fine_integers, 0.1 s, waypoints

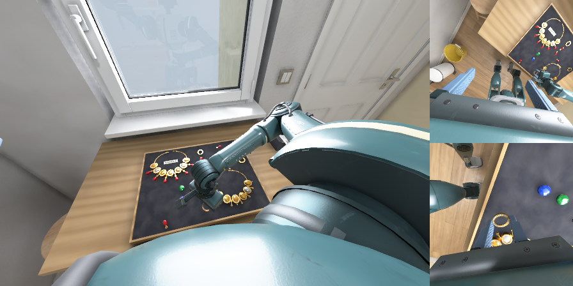R 285 -171 865, 1 0 -100, 98 18 1, 36. L 389 151 1276, 0 0 -100, 0 -100 0, 110. Base. Head -39 44. Camera 93 -52 1403, 56 -46 -69, -63 -77 0
28512,-17102,86474,20096,24008,127,3554,38901,15065,127605,31406,20,12,11000,0,0,0,-6874,7670

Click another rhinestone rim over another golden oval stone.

27210,-20702,86869,20721,23468,99,2967,38899,15030,127547,31416,21,20,11000,61,-47,10,-6851,7663
